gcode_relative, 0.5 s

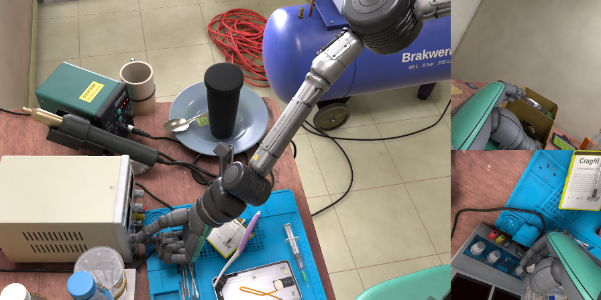R 495 -583 60, 78 -61 -14, -1 21 -98, 0, tips 7 36 123, 18 55 124, 6 44 66, -10 41 59, -21 40 53. L 502 21 209, 42 -89 -19, -86 -32 -41, 96, tips 15 12 123, 21 -106 124, 4 -106 125, -13 -107 122, -28 -104 102. Camera 701 -223 855, -45 -39 -80, -68 73 3

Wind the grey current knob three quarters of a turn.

T1 G91 G1 X0.7 Y1.4 Z0.1 A36.2 B-19.3 C-15.9 S0.0
T1 M100 (thumb) 5.2 0.8 -0.6
T1 M100 (index) 0.4 1.3 1.0
T1 M100 (middle) 0.1 1.1 -3.1
T1 M100 (ring) 0.1 0.9 -1.2
T1 M100 (little) -0.4 1.0 -1.2
T2 G91 G1 X0.1 Y0.2 Z0.0
